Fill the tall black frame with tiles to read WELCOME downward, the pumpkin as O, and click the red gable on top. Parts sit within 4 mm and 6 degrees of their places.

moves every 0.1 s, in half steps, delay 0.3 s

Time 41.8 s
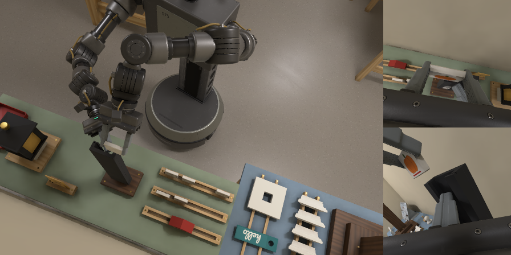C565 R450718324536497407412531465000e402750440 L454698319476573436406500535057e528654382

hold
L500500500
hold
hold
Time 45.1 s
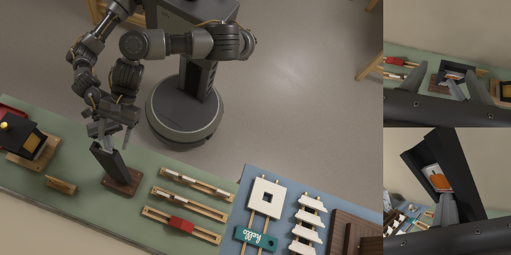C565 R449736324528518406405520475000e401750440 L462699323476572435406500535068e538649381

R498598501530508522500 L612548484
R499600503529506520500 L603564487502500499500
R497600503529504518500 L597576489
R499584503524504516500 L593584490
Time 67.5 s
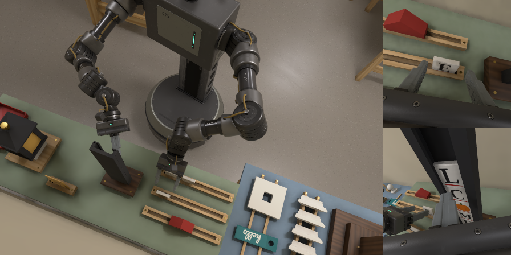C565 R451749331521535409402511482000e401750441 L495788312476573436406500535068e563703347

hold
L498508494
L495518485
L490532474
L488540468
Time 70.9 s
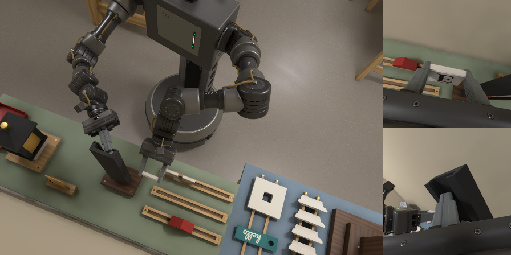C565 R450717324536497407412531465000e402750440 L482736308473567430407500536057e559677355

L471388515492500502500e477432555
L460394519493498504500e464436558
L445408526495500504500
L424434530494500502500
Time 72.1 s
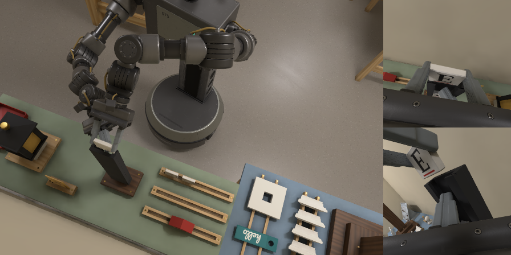C565 R450717324536496407412531465000e402750440 L448699321471557423406500535057e528656380

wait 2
L500502500
L499506498502500499500
L499510498504500499500
L497512499
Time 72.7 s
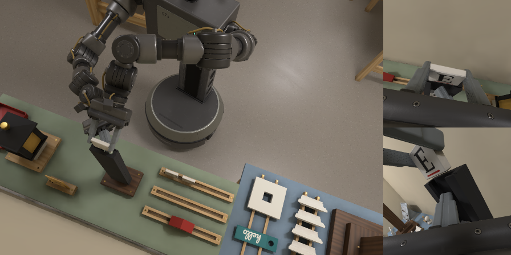C565 R450718324536496407412531465000e402750440 L448699321471557423406500535057e528656380

L498512501
L500512500
L502512499
L500512500
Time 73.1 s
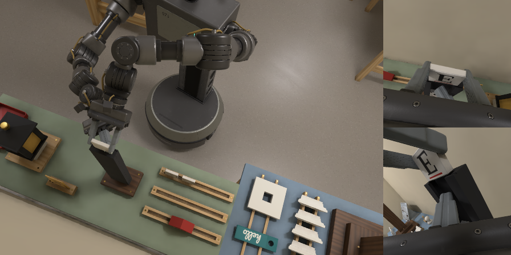C565 R450718324536496407412531465000e402750440 L447701321471558424406500535057e527657379

L500512500
L500510500
L500510500
L500510500
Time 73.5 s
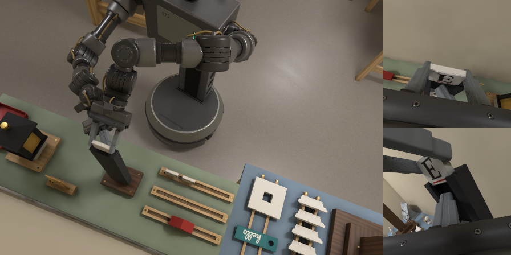C565 R450718324536496407412531465000e402750440 L447704321471558424406500535057e527658378

L500510500
hold
hold
hold
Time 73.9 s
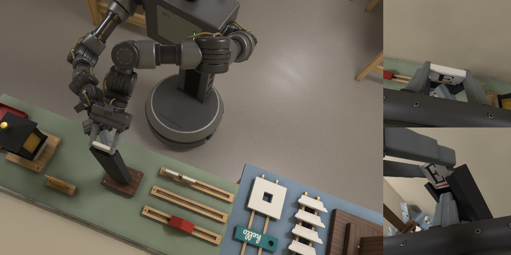C565 R450717324536496407412531465000e402750440 L447706321471558424406500535057e527659378

L500500500500500500511
hold
hold
hold
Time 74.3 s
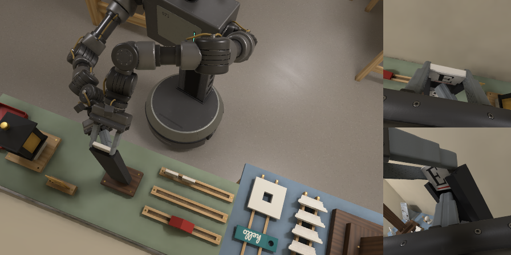C565 R450717324536496407412531465000e402750440 L447706321471558424406500535057e527659378

R500502500501500502500 L501498502
R500512500504502505500 L504488505e503488510
R498528501507504508500 L508478512
R499552503515506514500 L524466516
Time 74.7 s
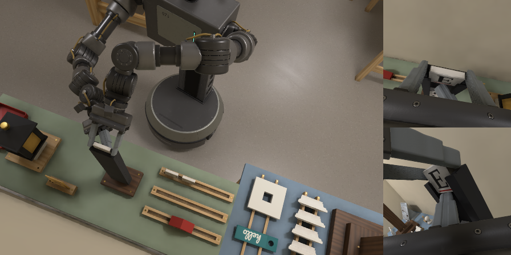C565 R450718324536497407412531465000e402750440 L447706321471558424406500535068e527659378

R499570503521508519500 L542462514
R499568503521508519500 L571468501502500499500e568464497
R501556502516506516500 L595484489506500498500e590464493
R501536504510504512500 L610504484508500498500e603476482
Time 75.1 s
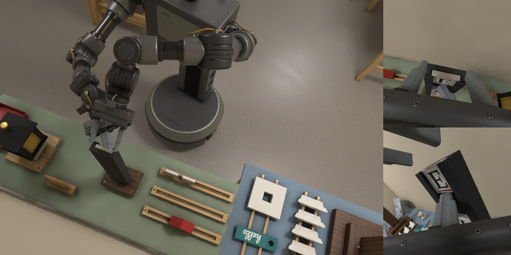C565 R450727324532508406408526470000e401750440 L451701323471558424406500535068e531655379

R504526507509502508500 L612522488508500498500e605494473
R507514515506502505500 L601550496507500496500e592510467
R507506521 L587574502507500496500e575520464
R508500527 L564594511508500498500e549530464
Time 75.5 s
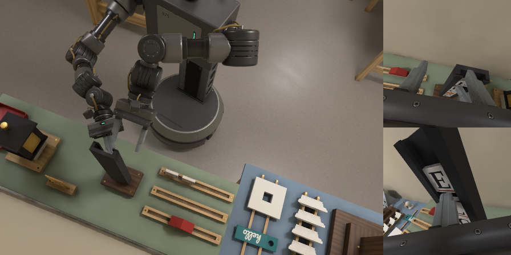C565 R450735325528518406405520475000e401750441 L471700321472561426406500535068e550650376

R508498525 L549606516508500498500e531534465
R507498517 L539612519
L537612518505500496500
L536612520507500496500
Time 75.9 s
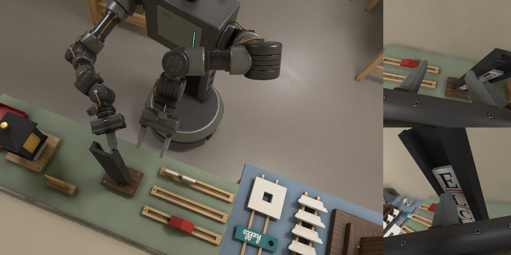C565 R451736329527519406405519476000e400751442 L484715323472564429407500536068e561653371

L536614520508500498500
L536612520508500498500e494548468
L536612520508500498500e492554467
L536612520507500496500e491566463
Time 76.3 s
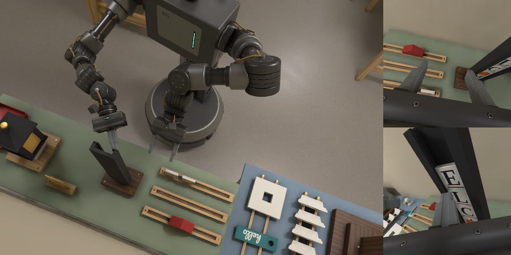C565 R452736330528520406405520476000e399751443 L493740327474568432407500536068e563664362

L533612519508500498500
R500500500 L528614514506500498500
L523614512506500498500
L516610510505500496500
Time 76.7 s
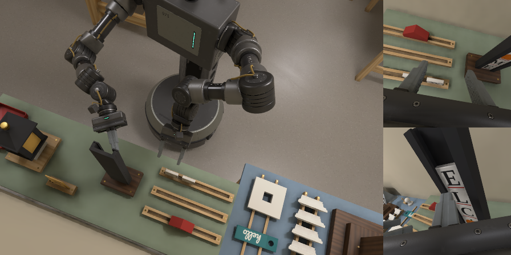C565 R452736331528520406405520476000e399751443 L499762331475572435407500536068e561676355

L508596506506500498500
L503572503504500499500
L503546501
L501520502
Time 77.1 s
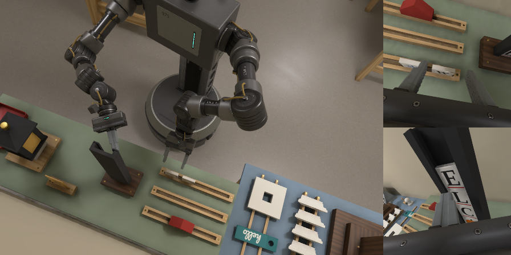C565 R452736330528520406405520476000e399751443 L503783333476575438407500536068e559692349

hold
hold
hold
hold
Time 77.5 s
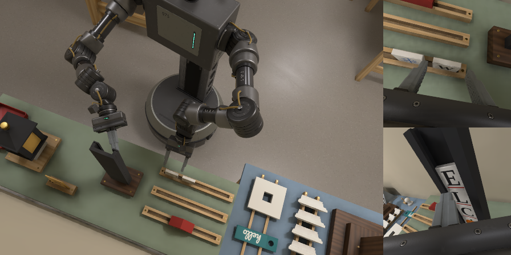C565 R452736331528520406405520476000e399751443 L503789333476575438407500536068e558697348

L498508494
L496518489
L493532479e518544490
L490540474e524560488
L492538473e520556490
L494526481
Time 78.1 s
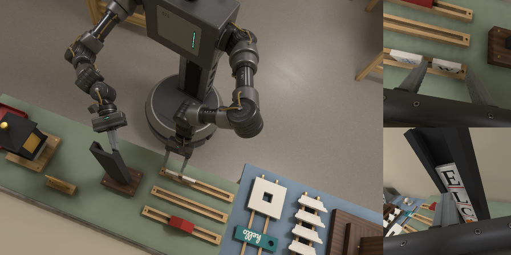C565 R452736331528519406405520476000e399751443 L502792331477575438407500536068e559701347

L496512493
hold
hold
L500500500
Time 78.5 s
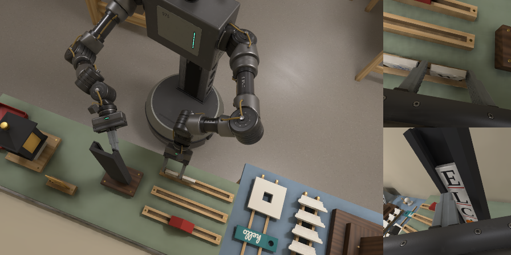C565 R452736330528520406405520476000e399751443 L501798327477575438407500535068e562708346

L502500499500500500479
hold
hold
hold
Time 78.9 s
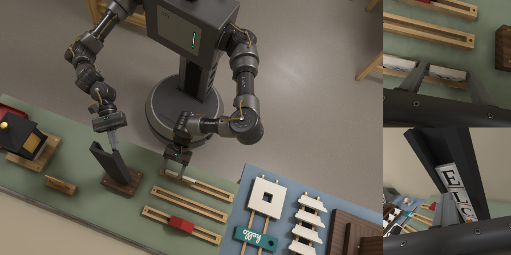C565 R452736330528520406405520476000e399751443 L501798327476575438407500536067e562709346

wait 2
R500490500497498497500 L498486501
R502476499493496492500 L498470501
R502458499485494486500 L498440501
R501444497479492481500 L498416501
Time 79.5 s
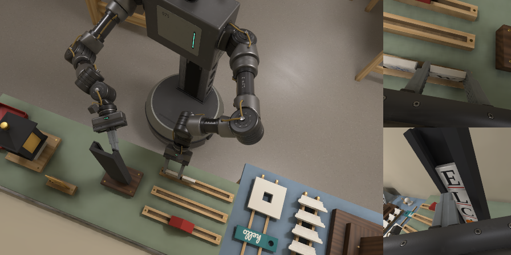C565 R452735330528519406405520476000e399751443 L501798327477575438407500536057e562709346

R501438496479492479500 L493396498e507420515
R500438492479492479500 L486388494e506414519
R495450485485494486500 L476384489
R490466476 L468384485
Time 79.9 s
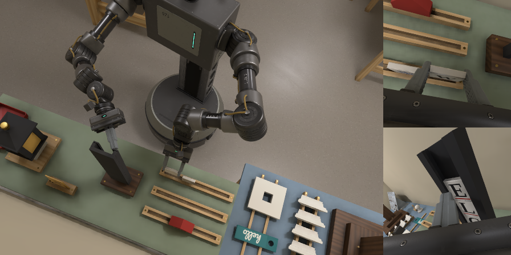C565 R452727330533507406408526469000e399753443 L500786327476575438407500536057e563702347

R490478474 L464386484e494428527
R492490480 L464388484e489416537
R495496489 L462388485e485416540
R497498497 L462386485e487430538
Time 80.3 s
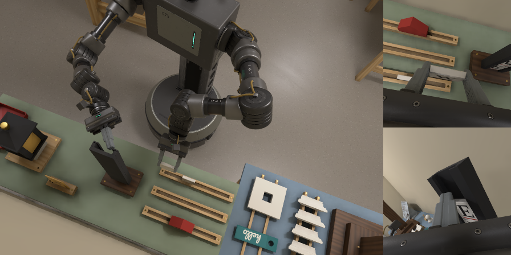C565 R451718326537497407412531464000e402751441 L495760324477575438407500535057e564683352

L462386485e485442534
L463388482
L463388482
L460386485e471440549
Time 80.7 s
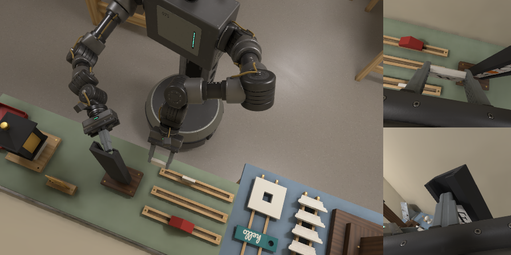C565 R450717324537496407412531464000e402750440 L487738321477575438407500535057e561668360

L462386485e465438555
L460388485e460448552
L450394488e445462545
L437408493e426472546
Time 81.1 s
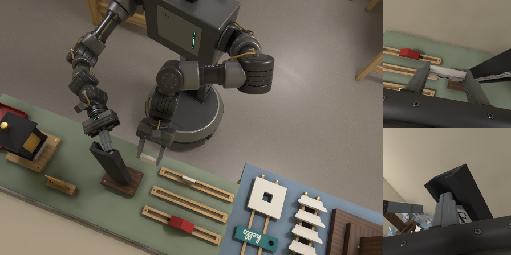C565 R450718324537497407412531464000e402750440 L480716317477575439407500535057e555657368

L418436505
L403462518
L399494525
L410512526
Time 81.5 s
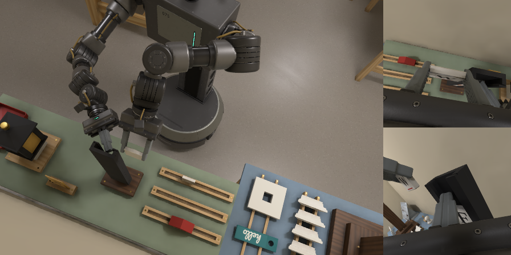C565 R450717324537497407412531464000e402750440 L468698316477576439406500535057e541651377

L435520520
L460514513
L481506506
hold
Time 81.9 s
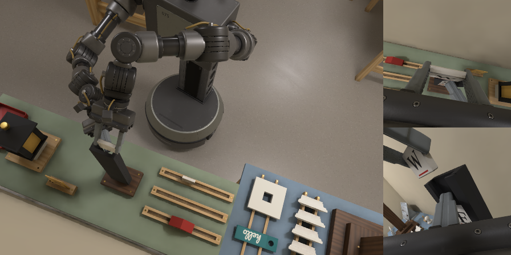C565 R450718324536497407412531464000e402750440 L450699321477575438406500535057e523655384

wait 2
L501502502
L501506502
L501510502
L502512499
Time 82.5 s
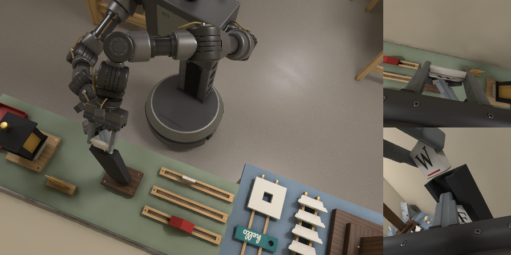C565 R450717324537497407412531464000e402750440 L448700321477575438406500535057e521656385

L502512499
L500512500
L500510500
L501512502
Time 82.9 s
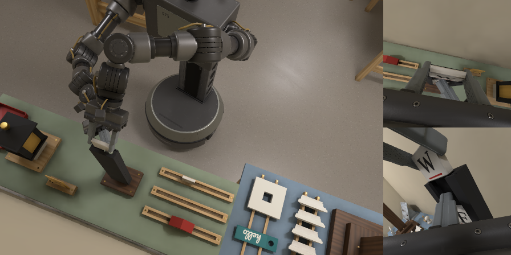C565 R450717324537497407412531464000e402750440 L448701322477575438406500535057e521657384

L500512500
L500512500
L500512500
L501510502
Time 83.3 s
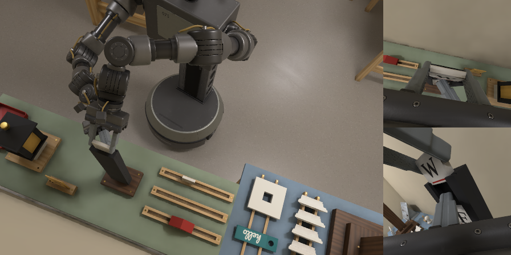C565 R450718324537497407412531464000e402750440 L448704321477575438406500535057e522657383

L501510502
hold
hold
hold
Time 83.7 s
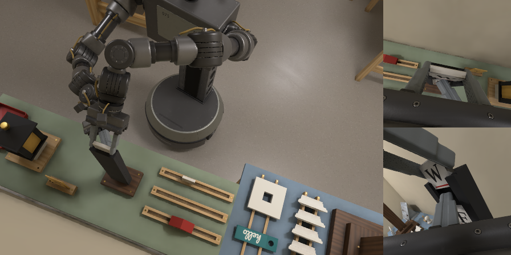C565 R450718324537497407412531464000e402750440 L448706321477575438406500535057e522658382

hold
hold
hold
L501496502
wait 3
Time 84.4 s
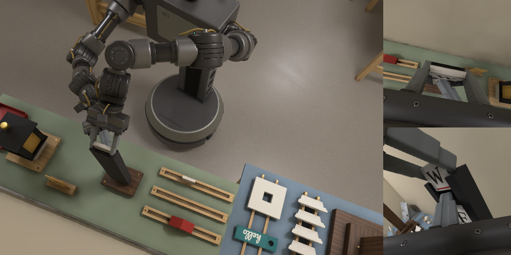C565 R450718324537497407412531464000e402750440 L448707321477575438406500535057e522658381

L501498502500500500511
hold
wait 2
R500502500 L501498502
R500512500503502503500 L504490505
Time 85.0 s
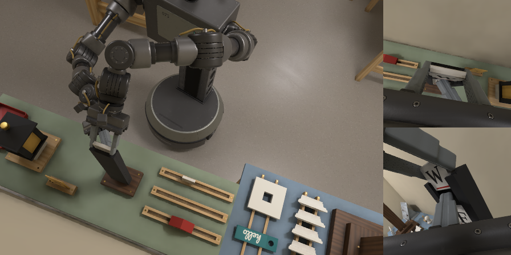C565 R450718324537497407412531464000e402750440 L448706321477575438406500535064e522658382

R500522500506504506500 L508480512500500500540
R502524506507504508500 L524468516500500500540
R503522510506502506500 L544462513500500500528e545466505
R507516517506502505500 L573470500e577456499
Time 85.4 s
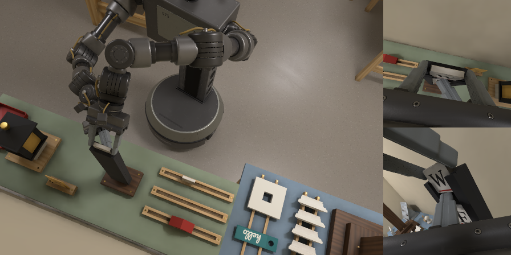C565 R450719324536498407411530465000e402750440 L448705322477575438406500535075e523657382

R510510524 L597486489e600462485
R506502534 L612504476500500500500e614480469
R495502539 L611518467498500501500e613496460
R472504544 L601540460
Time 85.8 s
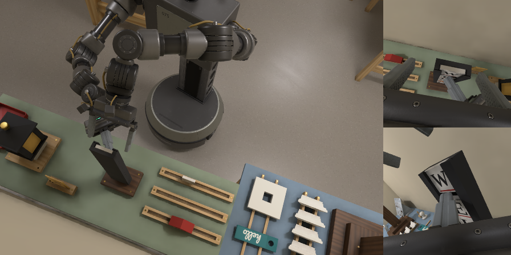C565 R451723326534503406409528468000e401751442 L458699324477575438406500535110e536650382

R448510550 L587558458
R424514557 L571578453500500500500
R415516562 L558588450498500501500
R413516563 L551598448
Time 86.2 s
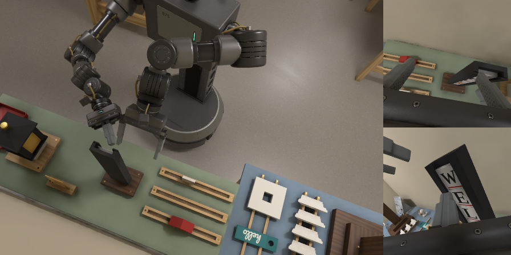C565 R448724334534504406409528469000e394754448 L479704317476574437407500536110e557651373

R423514556500500500540 L549598449498500501500
R444508541501500502540 L547598450
R464506526501500502540 L547598448498500501500
R485502513500498500540 L547598448498500501500e544582455
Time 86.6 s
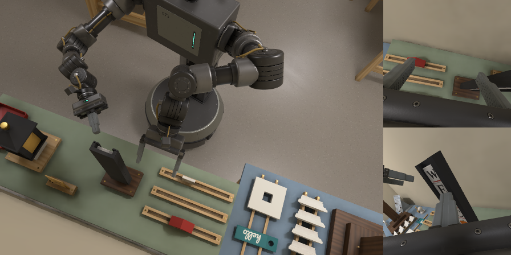C565 R434726345534503406409528469000e386755460 L490719309476573437407500536110e565659366

R495502504500500500540 L547598448
R500500500500500500540 L547598450499500503500
R502498499500500500540 L545596450496500501500
R500498500500500500540 L546596452e540582475
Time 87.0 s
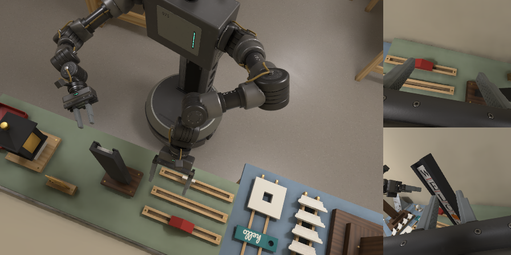C565 R425728351534504406409528469039e381755467 L499738299476573436407500536110e573672357

R500498500500500500528 L544600453496500501500e537586478
L539604456
L531608465
L519602479
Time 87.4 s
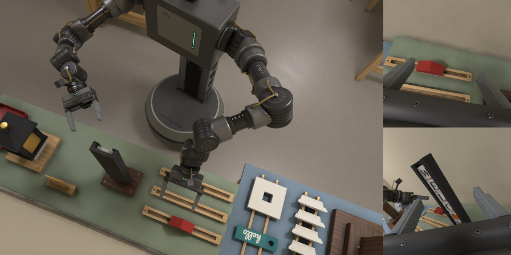C565 R425728351534504406409528469104e381755467 L509760288476572435407501535110e583692350

L510594491498500501500e505570490
L505572496e501558491
L501548497499500503500
L499520498
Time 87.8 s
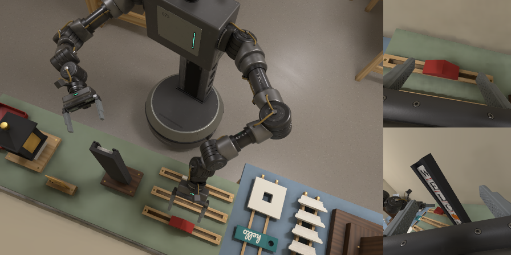C565 R426728351534504406409528469110e381755467 L514781282475571434407500536110e585706348

hold
hold
hold
hold
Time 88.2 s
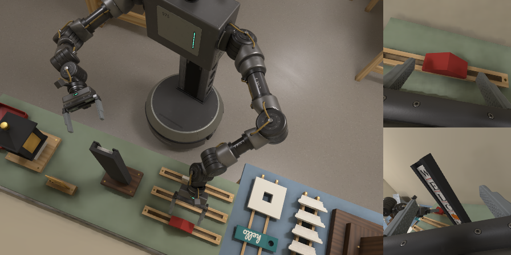C565 R426728351534504406409528469110e381755467 L515790281475570434406500535110e585711347

hold
hold
L498500501
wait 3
L498510494
L496522487
L492538475
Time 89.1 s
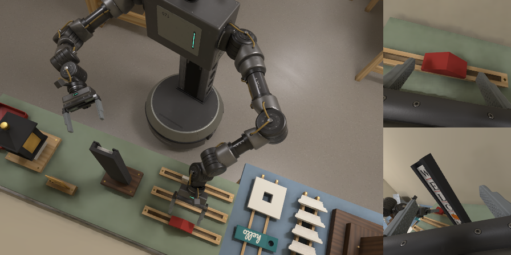C565 R426728351534504406409528469110e381755467 L514790281474570434407500536110e585711347

L489546470
L490544474
L492532480
L498516488
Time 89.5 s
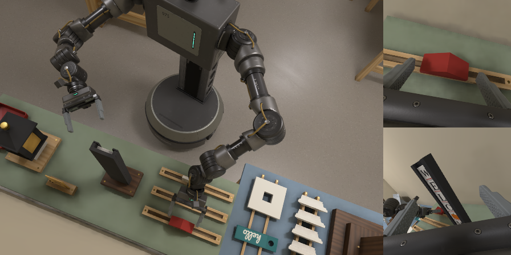C565 R426728351534504406409528469110e381755467 L513795278474570434407500536110e581715346

hold
hold
hold
L498498501500500500479
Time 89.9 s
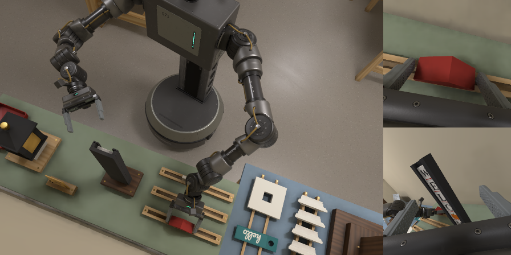C565 R425728351534504406409528469110e381755467 L512801274474570434407500536110e578719346

hold
hold
hold
hold
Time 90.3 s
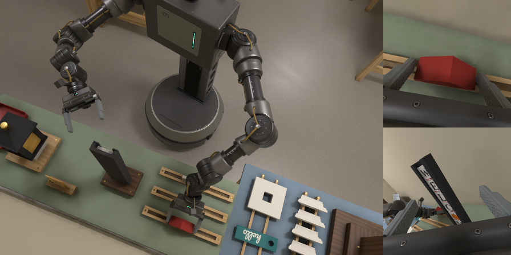C565 R425728351534504406409528469110e381755467 L512800274474570434407500536100e578719346

hold
L500486500
L500468500
L499438503
L494414508
L486394517e506434505
